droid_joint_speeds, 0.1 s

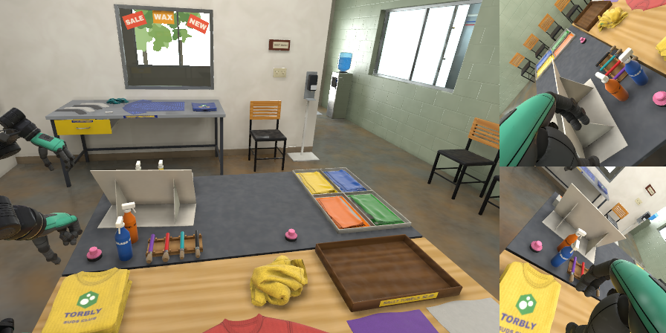R joints 66 103 -41 97 133 -78 -56, 403 -445 307, 15 5 -99, 57 81 12, 44, tips 15 17 124, 24 76 126, 6 77 125, -10 40 66, -21 39 60. L joints 91 41 -53 120 71 -96 38, 452 71 319, 9 7 -99, -86 51 -5, 44, tips 14 -17 125, 24 -76 125, 7 -76 125, -10 -40 66, -21 -39 59. Torso joints 244. Base. Camera 421 -1167 806, 55 72 -41, 80 -59 4

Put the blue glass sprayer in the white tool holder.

[0.02, 0.16, -0.15, -0.14, 0.12, 0.04, -0.10, 0.54, 0.000, 0.000, 0.000, 0.000, 0.000, 0.000, 0.000, 0.000, 0.000, 0.000, 0.000, 0.000, 0.000, 0.000, 0.000, 0.09, -0.47, -0.24, -0.25, -0.27, -0.04, 0.22, 0.54, 0.000, 0.000, 0.000, 0.000, 0.000, 0.000, 0.000, 0.000, 0.000, 0.000, 0.000, 0.000, 0.000, 0.000, 0.000, 0.000, 0.000, 0.000, 0.00]
